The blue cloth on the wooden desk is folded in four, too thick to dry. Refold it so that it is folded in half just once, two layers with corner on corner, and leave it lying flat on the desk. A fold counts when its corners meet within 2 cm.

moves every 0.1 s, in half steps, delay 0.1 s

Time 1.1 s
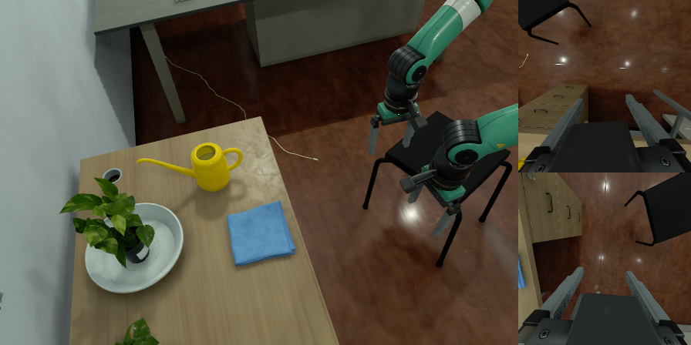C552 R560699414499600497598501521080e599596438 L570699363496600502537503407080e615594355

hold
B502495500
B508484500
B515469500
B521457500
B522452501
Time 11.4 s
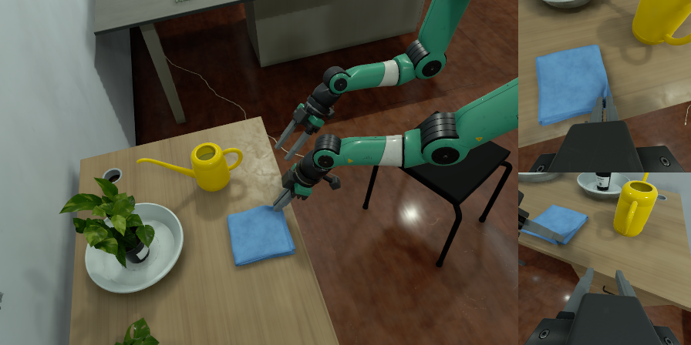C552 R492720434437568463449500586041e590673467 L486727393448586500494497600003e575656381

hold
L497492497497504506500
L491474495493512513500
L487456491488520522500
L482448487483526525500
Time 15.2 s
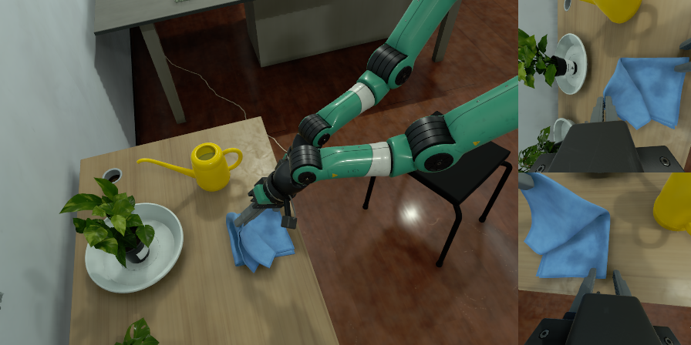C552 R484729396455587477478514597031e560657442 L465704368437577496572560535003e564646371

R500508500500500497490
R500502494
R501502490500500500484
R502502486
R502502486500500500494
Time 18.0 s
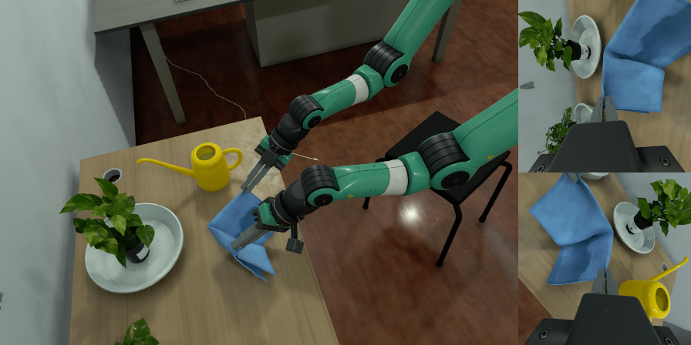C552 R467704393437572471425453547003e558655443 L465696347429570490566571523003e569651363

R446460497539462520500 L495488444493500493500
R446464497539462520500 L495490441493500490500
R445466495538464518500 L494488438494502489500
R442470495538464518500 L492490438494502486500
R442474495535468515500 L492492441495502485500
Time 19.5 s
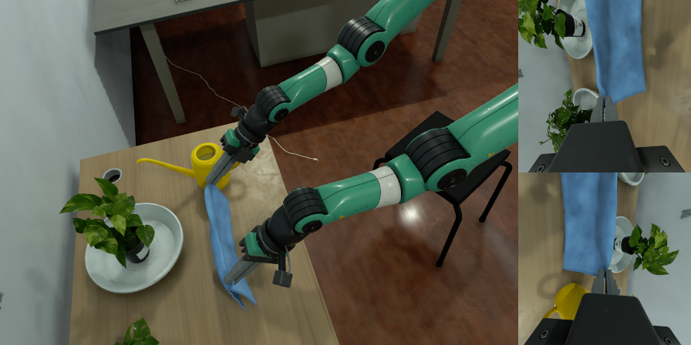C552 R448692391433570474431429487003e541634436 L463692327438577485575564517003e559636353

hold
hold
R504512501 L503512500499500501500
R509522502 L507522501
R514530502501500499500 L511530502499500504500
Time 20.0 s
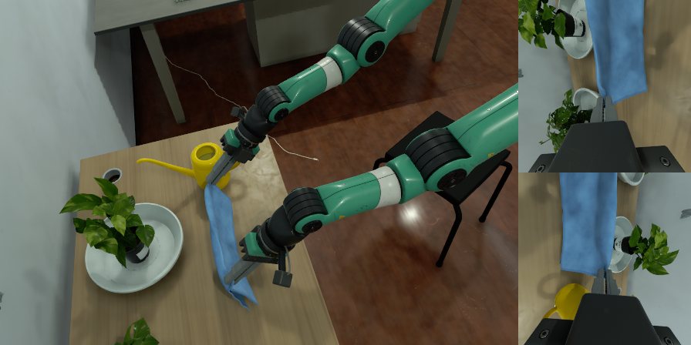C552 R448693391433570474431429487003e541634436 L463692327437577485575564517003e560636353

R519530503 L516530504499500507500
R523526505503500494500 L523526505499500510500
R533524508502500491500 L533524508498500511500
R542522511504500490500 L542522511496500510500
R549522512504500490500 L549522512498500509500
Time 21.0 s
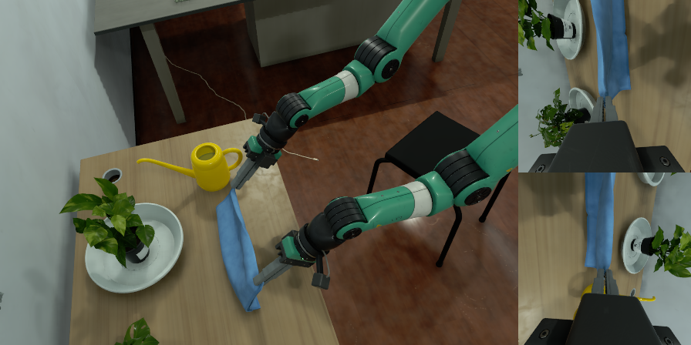C552 R463704395437574476427434485003e553651441 L478704331431570484568571517003e579658358

R556544513 L556544513500500497500
R554550515501500499500 L554548515500500494500
R553550513501500496500 L553550513502500491500
R549552512504500493500 L549554512501500490500
R546552509504500490500 L546554509502500489500
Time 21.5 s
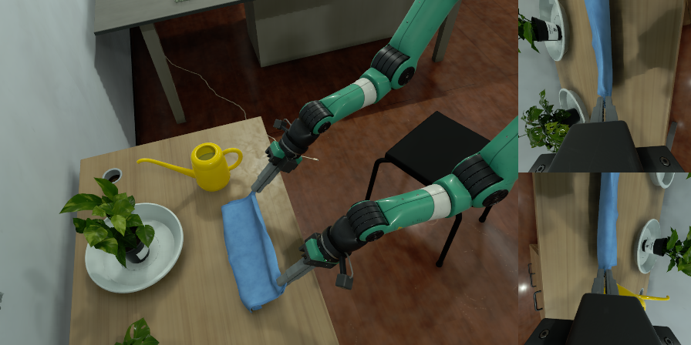C552 R475714398437574476427433486003e564661446 L489713333432572484570570516003e589665361

R540552510505500488500 L540554510502500489500
R537552510504500487500 L536550508502500489500
R533546508504500487500 L533546508502500489500
R527538506504500490500 L527538506501500490500
R519526503 L519524503
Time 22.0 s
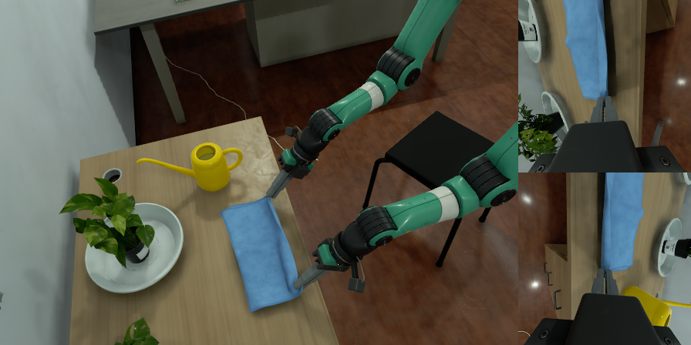C552 R483724400443579478422439484003e568663447 L498724335438577485575564518003e594667363

hold
hold
L500500500
hold
R500500500500500500511 L500500500500500500514
L500500500500500500511
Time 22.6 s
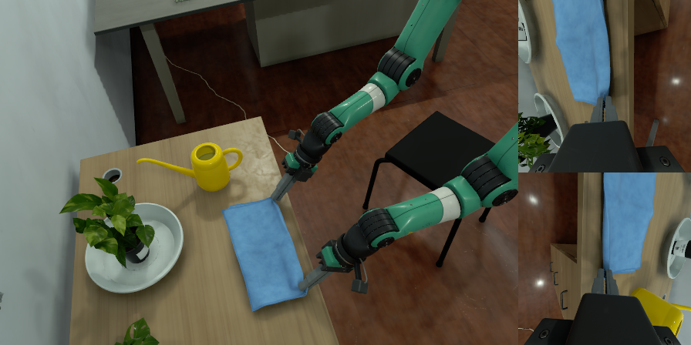C552 R486728400445581479421442483003e568663447 L500727336440579485577562518003e595668363

R500498500500500500517 L500498500501502501517
R500496500499500501500 L500496500
R500490500499500504500 L500492500
R499482499497500506500 L500480500499500504500
R499472499496500510500 L500470500498500509500
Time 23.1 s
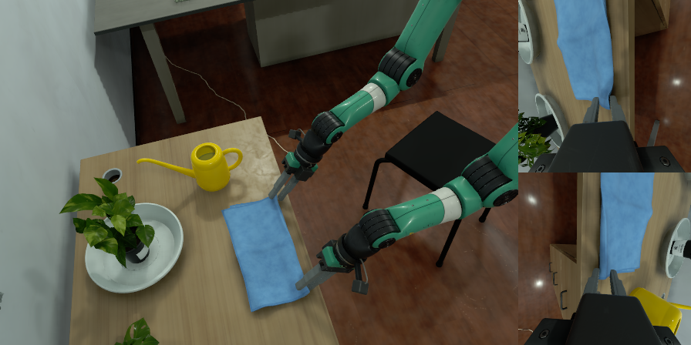C552 R486727400444580478421440484020e569664447 L500726336439578486576562518020e595668363

R496468499495500512500 L497464500498500511500
R494470500496500510500 L493466499498500511500
R481480497499500504500 L480476495
R466490493501500496500 L466488490500500500500
R454500488505500488500 L454498488503500494500
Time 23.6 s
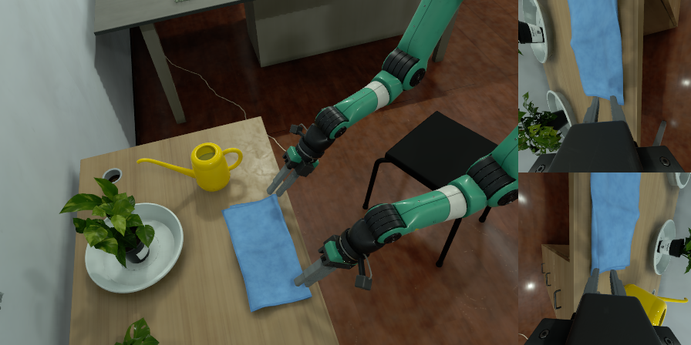C552 R484721400440576477425436485020e571665449 L499720336434574485572567517020e597669364

R450506487506500484500 L451506488502500489500
R460514490508500483500 L460514490504500484500
R471520496506500484500 L473522494505500480500
R483524498504500487500 L483530498505500480500
R491526498502500491500 L490530499503500481500
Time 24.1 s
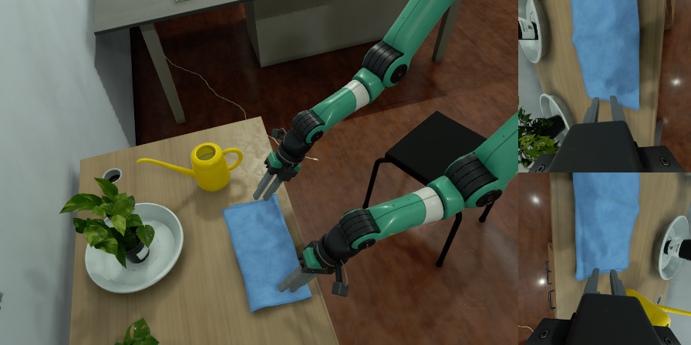C552 R476724398448583480418445482020e558655442 L490723333442580487578559518020e585662360

R503522500 L501524501502500489500
R511516502 L511516502501500496500
R523510505 L524510506500500503500
R530506506 L531506507499500507500
R534502507 L533502508498500509500
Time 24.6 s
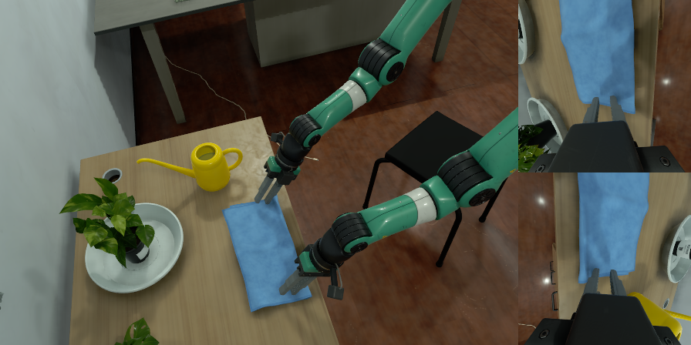C552 R477727398450585481417447482020e555652440 L492727334446584488581555519020e580659359

R536500508499500504500 L533500508498500511500
R537500510498500509500 L531500507498500509500
R537498510495500512500 L530498506498500509500
R527498506496500510500 L520498505
hold
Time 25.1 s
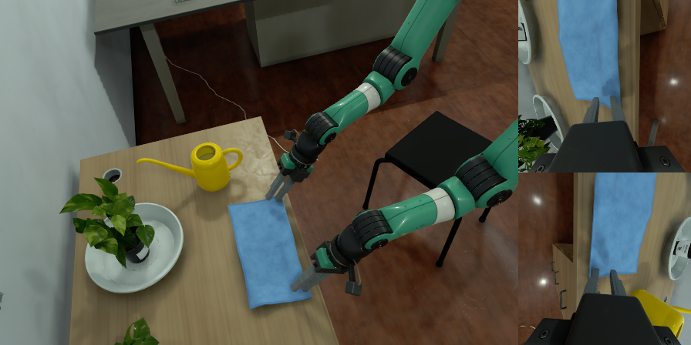C552 R485727400447582479419443483020e565661445 L499727335441580487578560518020e591666362

R504500501
L499500499
hold
L500500500501500501500
L499490499500506506500
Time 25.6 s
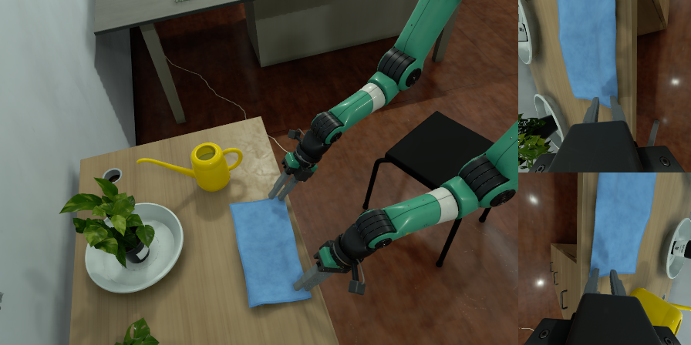C552 R486727400445581479421442483020e568663447 L499727336440579486577561518020e593667362

L494480497502514510500
L493476496502520513500
L491478495505522513500
L490488496506522514500
L488494495509524514500
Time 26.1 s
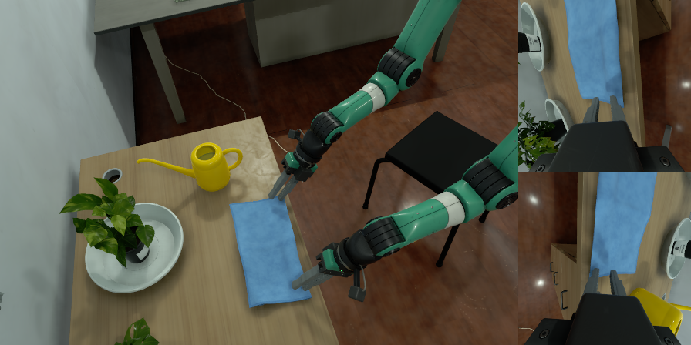C552 R486727400445581479421442483020e568663447 L498723335434575495574566511020e595667361

L488500495511524515500
L487500491513526515500
L487502491518526513500
L484502491520526513500
L486500492520524510500
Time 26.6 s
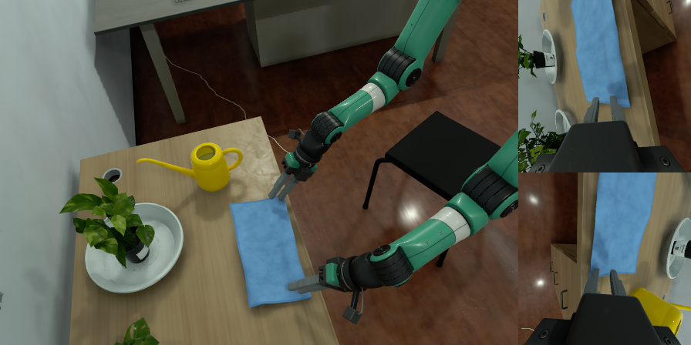C552 R486727400445581479421442483020e568663447 L495723334428567515569573504020e592665354

L487502493517520508500
L488502495516518506500
L491500495513514504500
hold
L501500499503504500500
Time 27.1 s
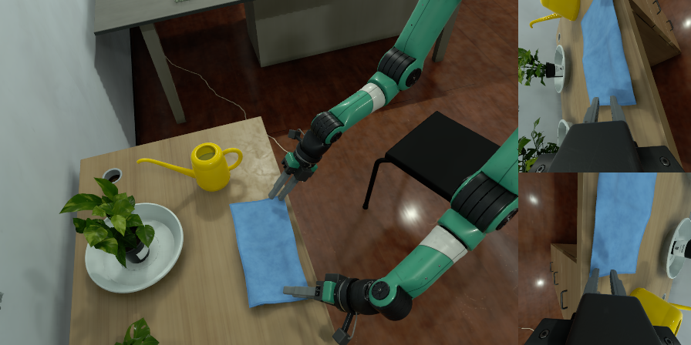C552 R486727400445581479421442483020e568663447 L492723332427560532565576505020e580653342

hold
hold
hold
L494502503489500498500
R500498500 L490506507474502495500
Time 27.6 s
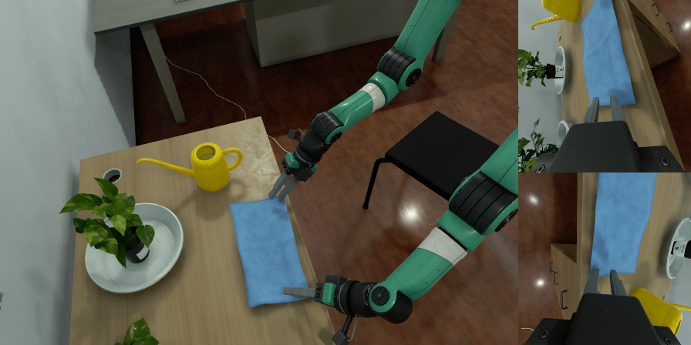C552 R486727400445581479421442483020e568663447 L493723332427560533565576504020e577649339

R497498500 L488508513467502494500
L488508513464502494500
R496500499 L489508509470500494500
R496502499500500497500 L492510506477502495500
R496504499501500496500 L495512506484500496500
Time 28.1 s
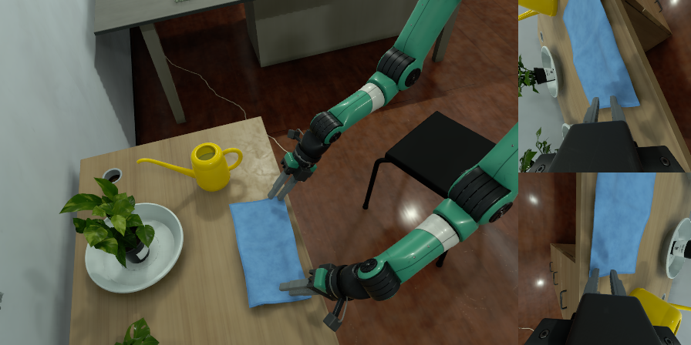C552 R485727400445581479420442483020e568663447 L490725334430569520568572487020e582658348

R496506499503500494500 L497514503
R496508499 L501514501
R500506500501500496500 L507510501
L511504502
L516502504
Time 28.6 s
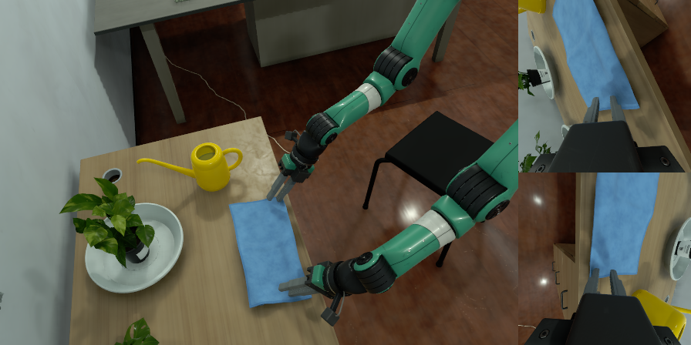C552 R485728400448583480419445482020e565661445 L490727335431571516569571483020e582658350

L519502506
L521502506
L523502507
L526502507
L523502507
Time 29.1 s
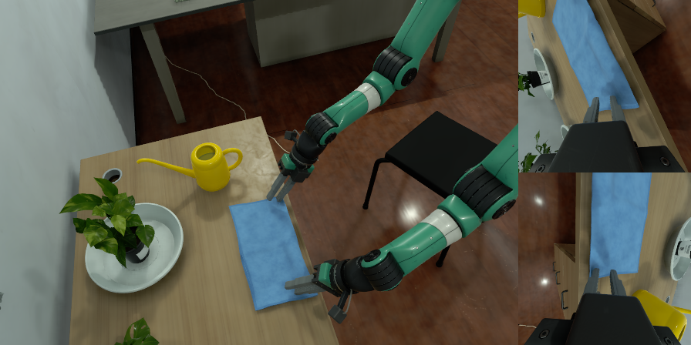C552 R485728400448583480418445482020e565661445 L494727336431571516569571483020e587662352

hold
L509502502
hold
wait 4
R501504499
hold
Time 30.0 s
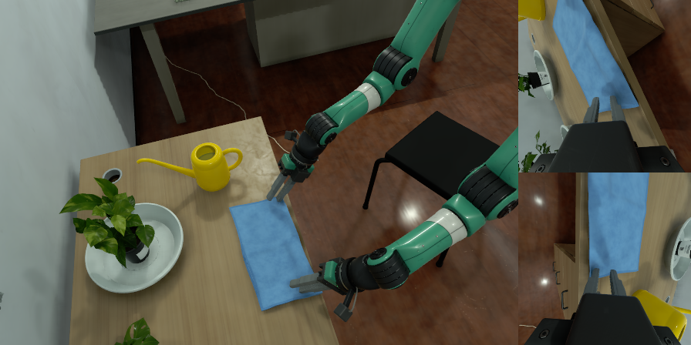C552 R485728400448583480418445482019e565661445 L497727337431571516569571483020e590664354

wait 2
L501496499503498500500
L500492497507496501500
L498490496514492502500
L497490494516488504500
L495492493521484503500
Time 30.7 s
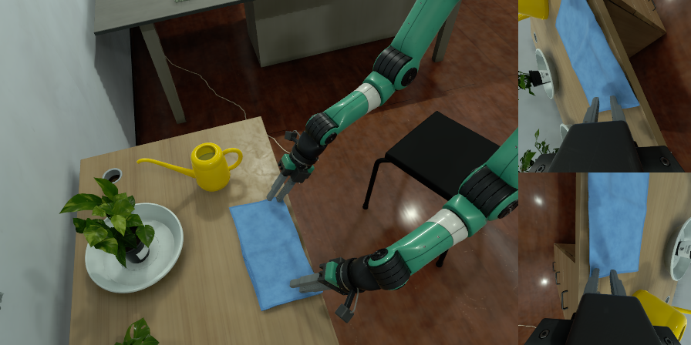C552 R485728400448583480419445482019e565661445 L497726336430570517569572487020e590664353

R501502501 L497496492524480503500
L495496487530476503500
L494496486534474504500
L492498485538472505500
L492498485544470505500
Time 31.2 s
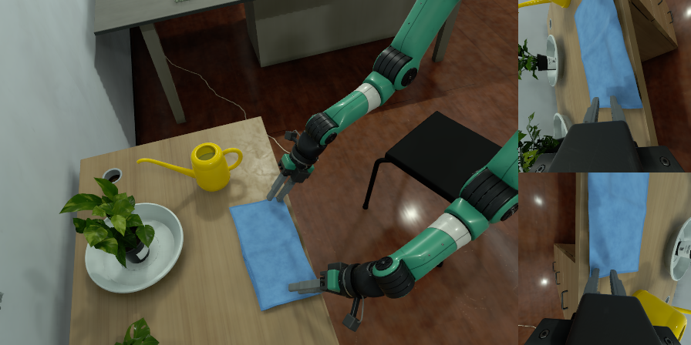C552 R485728400448583480419445482019e565661445 L496725334426564519567574511020e590663351

L492498479548466504500
L492498479550466502500
L494500483537476501500
hold
L499500499507496501500
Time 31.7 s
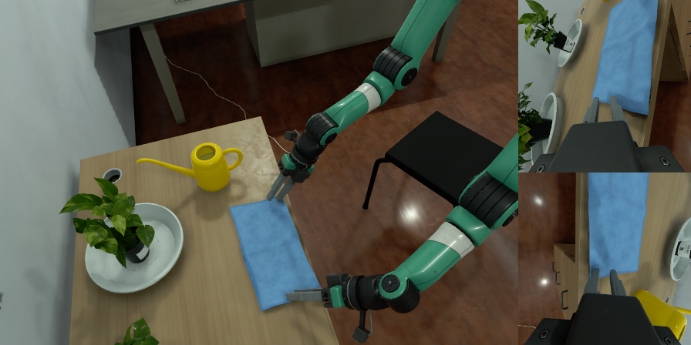C552 R485728400448583480419445483019e565661445 L494725331420555522558565549020e587660347

hold
hold
hold
L492500506476510497500
L485502511453518495500
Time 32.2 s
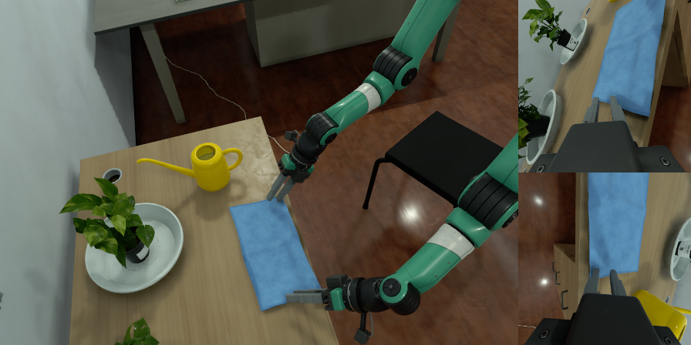C552 R485728400448583480419445483019e565661445 L494725330419554522557564552020e586659346

L479502514439524493500
L478502512439524493500
L481502509447522492500
L483502509456520492500
L489504506466516493500
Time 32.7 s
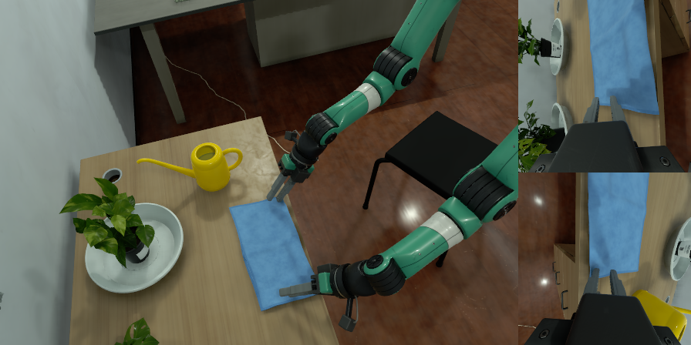C552 R485728400448583480419445483019e565661445 L490725333424564512565574516020e586661352

L490504505474512495500
L494508503482508499500
L496512502487504499500
L494510500
L493508499
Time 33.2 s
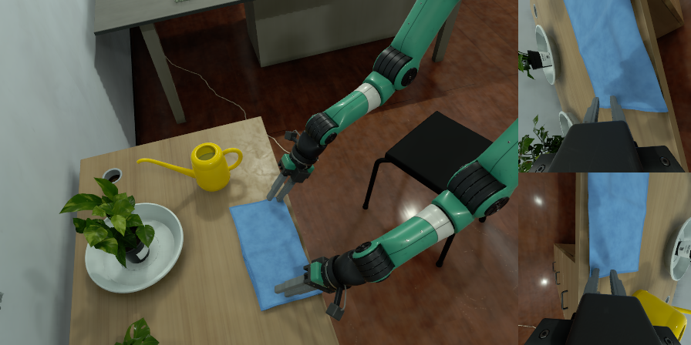C552 R485728400448583480419445483019e565661445 L488727334427568505568573496020e584660354

L489502498
L486502498
L481502497
L480502495
L484502496
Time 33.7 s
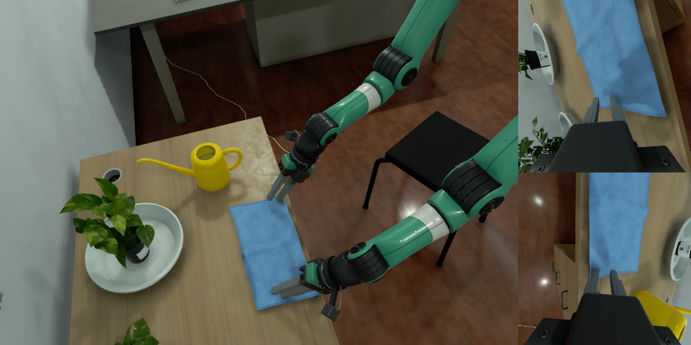C552 R485728400448583480419445483019e565661445 L485727333427568505568573496020e580658352

hold
hold
hold
hold
R501494501499498507500 L501490501500502500500
R501482501498498511505 L503480503500500497504
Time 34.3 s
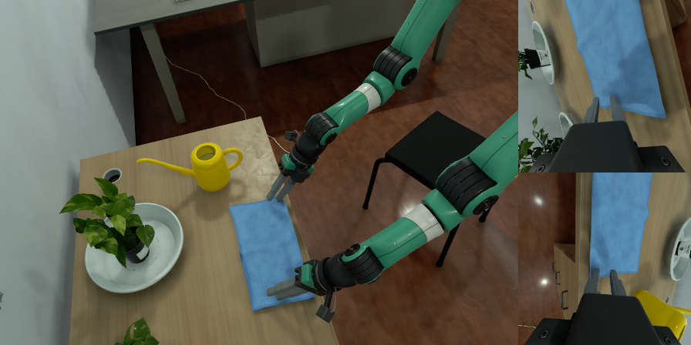C552 R485728400448583480419445482019e565661445 L483727333427568505568573495020e577655351

R504472501495498517500 L510468504500496494500
R504464501494500519512 L519462503500490492511
R509460502494500519500 L531458504500482492500
R512458505494500519510 L544458505500478492510
R516458506494500519500 L554458509500476500500
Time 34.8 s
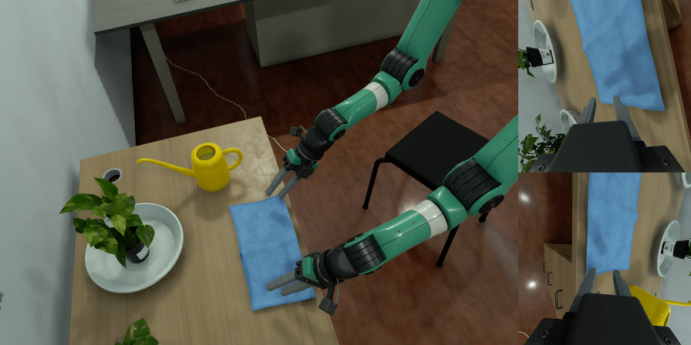C552 R485723400440576477425436484032e572665449 L486721333430571502571570498032e583660355

R521460506492500517513 L561460513499478507513
R527460506492500517500 L571464514499478513500
R534460507492500517515 L579466518499480516515
R540460510494500519500 L587468520498480517500
R543462509494500516500 L589470522497482519500
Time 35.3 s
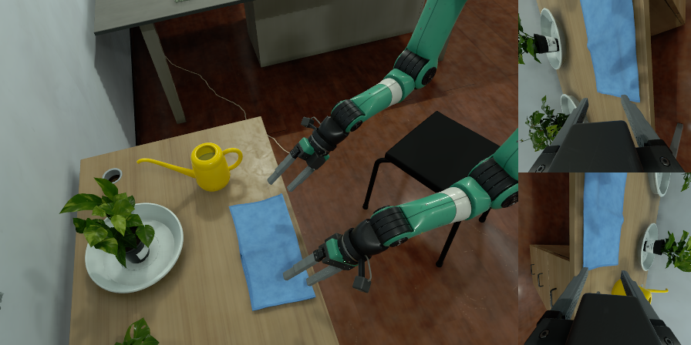C552 R490714401431567473434426487069e581670455 L499713336428569489568573510069e600670363

R531474507 L566480514
R516486504497500506500 L534490507
hold
hold
hold
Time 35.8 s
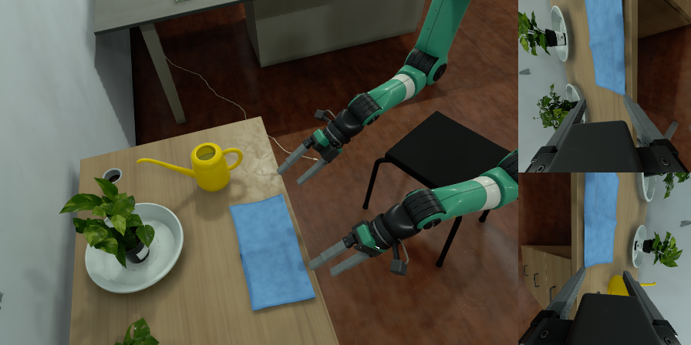C552 R496709403426561471440421489070e588672459 L511709338424562482561578514070e615673369

hold
hold
hold
hold
hold
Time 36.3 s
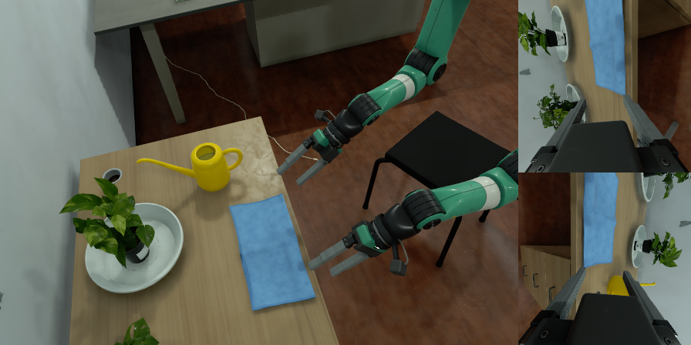C552 R496709403426561471440421489070e588672459 L511709338424562482561578514070e615673369

hold
hold
hold
hold
hold
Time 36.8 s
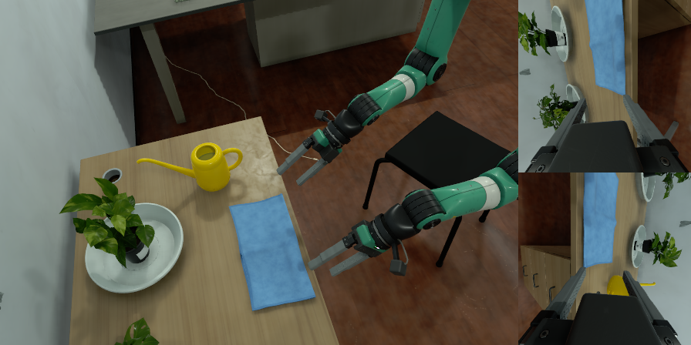C552 R496709403426561471440421489070e588672459 L511709338424562482561578514070e615673369

done
